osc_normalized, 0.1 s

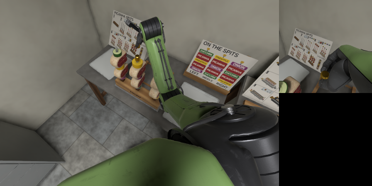R 622 -240 396, 32 29 -90, 69 -72 1, 16, tips 15 32 124, 24 63 125, 6 63 125, -10 43 56. Base. Camera 111 -27 834, 46 -20 -87, -40 -92 0

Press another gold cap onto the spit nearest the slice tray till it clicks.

[0.061, 0.111, 0.050, -0.001, 0.009, 0.090, 0.97, 0.000, 0.000, 0.000, 0.000, 0.000, 0.000, 0.000, 0.000, 0.000, 0.000, 0.000, 0.000, 0.000, 0.000, 0.000]
